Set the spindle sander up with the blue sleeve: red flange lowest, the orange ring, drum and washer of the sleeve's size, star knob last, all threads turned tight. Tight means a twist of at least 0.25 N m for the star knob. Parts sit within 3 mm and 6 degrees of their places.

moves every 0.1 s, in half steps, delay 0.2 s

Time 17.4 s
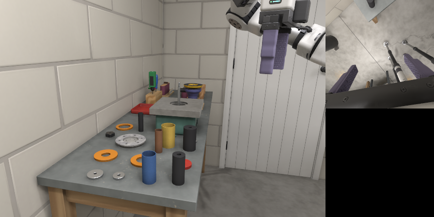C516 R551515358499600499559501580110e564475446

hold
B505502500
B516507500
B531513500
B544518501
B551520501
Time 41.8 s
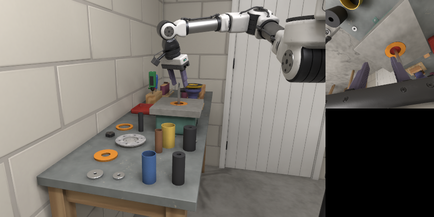C516 R515545475523594525428500569049e590479479

R489526389489500510500e478514503
R489526389488500508500e472514503
R489528389490500508500e463516502
R491526389490500508500e458518502
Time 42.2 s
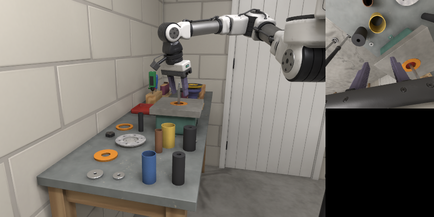C516 R514549455517597519428499569049e586482480

R489526389491500510500e456516500
R489526389489500510500e453514497
R489526389489500510500e445514494
R491526389488500508500e437516490
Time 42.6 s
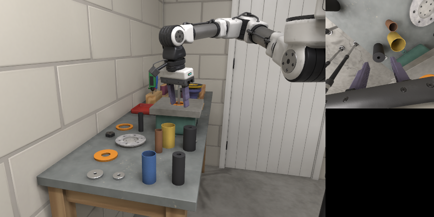C516 R512554433511599513428499569049e577485480

R491524389491500510500
R490528391491500510500
R491530393491500510500
R491532401490500508500e428518476
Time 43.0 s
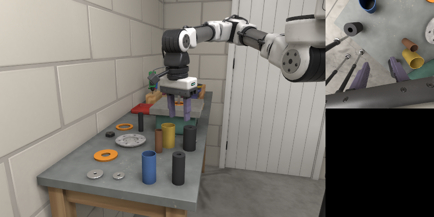C516 R510560410505600506428499569049e563488477

R492532414492500507500
R493532437
R496532459497500503500
R497520480
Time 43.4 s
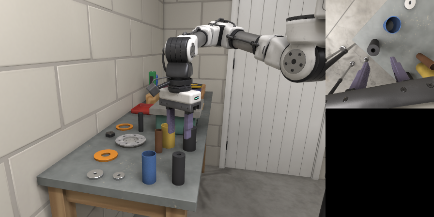C516 R509567392501600501428500569049e549491472

R499508492
hold
hold
R500524500
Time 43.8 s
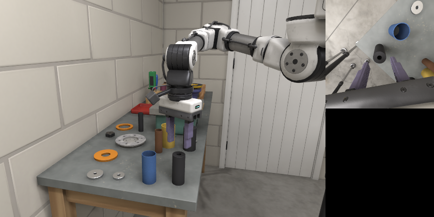C516 R508569390500600500428500569049e546493470

R500548500
R502558499e489526499
R500552500498500501500e494522500
R500542500
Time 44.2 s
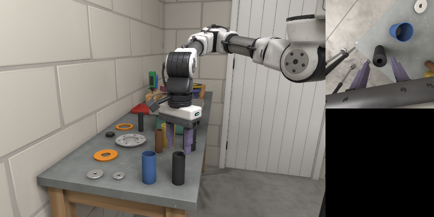C516 R508576390500600500428500569049e545497470

R500532500
R500518500
hold
hold
